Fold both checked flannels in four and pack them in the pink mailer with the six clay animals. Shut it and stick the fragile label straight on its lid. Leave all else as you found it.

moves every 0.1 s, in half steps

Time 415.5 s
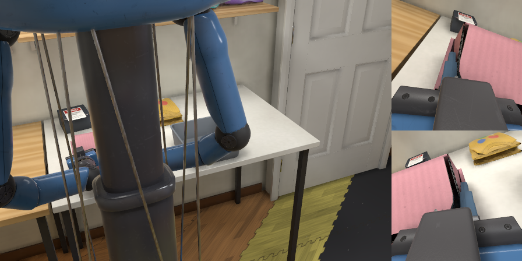C528 R442672559473513595596511526021e525627482 L395673543460512591590488541006e383628428

R500500500500500500500
hold
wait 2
R503500488
R508500475500498500500
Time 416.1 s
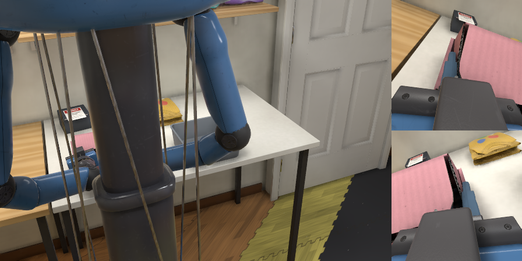C528 R442672558473513595596511526021e526627482 L395673543460512591590488541006e383628428

R512500463
R521498459
R536494477497502494500
R551494500495502485503
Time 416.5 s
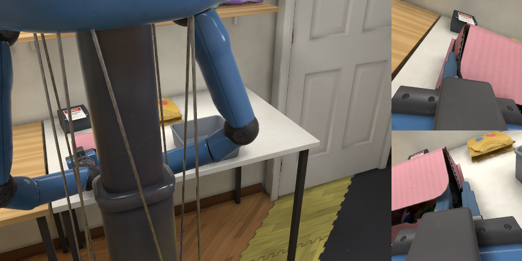C528 R447672551473514595596509526020e533625486 L395673543460512591590488541006e384628428

R555492516490500482500
R555490525483500481505
R542490527475496483500
R526492527469492486500
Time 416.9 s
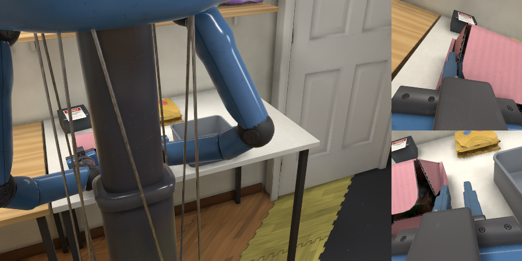C528 R458670556475531592596499527025e539619471 L395673543460512591590488541006e384628428

R513490526471492490500
R506490525476494493500
R506492525478494494505
R505492524478492494500
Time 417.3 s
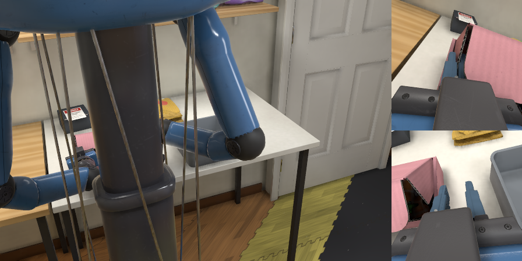C528 R461668562473550582595499531030e529619456 L395673543460512591590488541006e383628428

R502492524479492492500
R499492525476490493504
R495492525477482496500
R490490524481474501503
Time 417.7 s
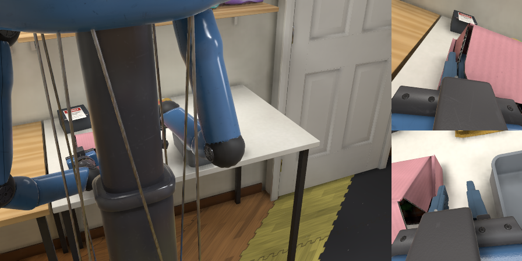C528 R461666567469564570592501540034e516623455 L395672543460512591590488541006e383628428

R485486526484468504500
R481482528483466506504
R476482530481466505500
R473484530482466503503
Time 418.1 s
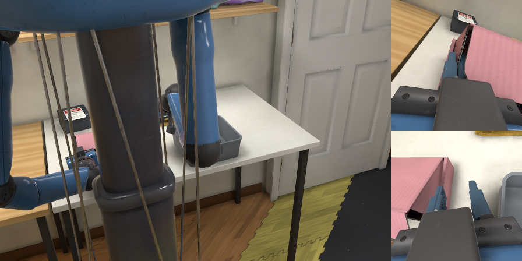C528 R457663573451570551579511560041e503628465 L395672543460512591590488541006e383628428

R472488528482466503500
R471492525479466504503
R465496524478468506500
R457498521476472509503
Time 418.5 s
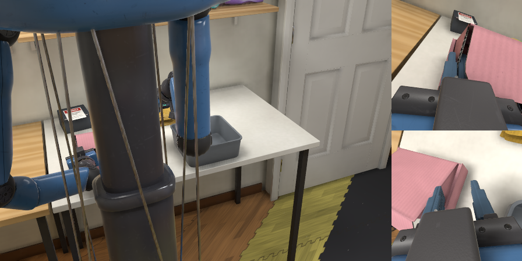C528 R450661579438574526561524575047e498632486 L395672543460512591590488541006e383628428

R447500520475474511500
R436500518474474513503
R428502516474474513500
R424502511474476513500
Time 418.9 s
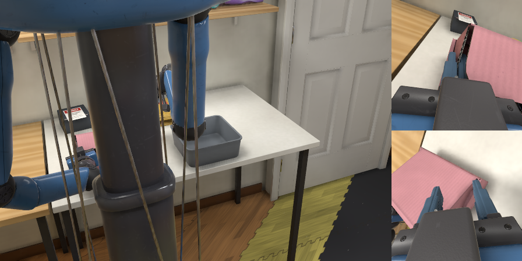C528 R436661583429570498542544579053e494630507 L395672543460512591590488541006e383628428

R426506508478478510500
R430512505483482506500
R433526500486486504500
R437540498490490501500
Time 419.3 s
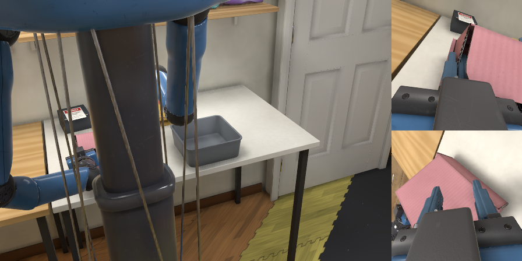C528 R420664584427565478528558577053e487626521 L395673543460512591590488541006e383628428

R454544496496494500500
R473536496
R487528495500500500500
R494520494
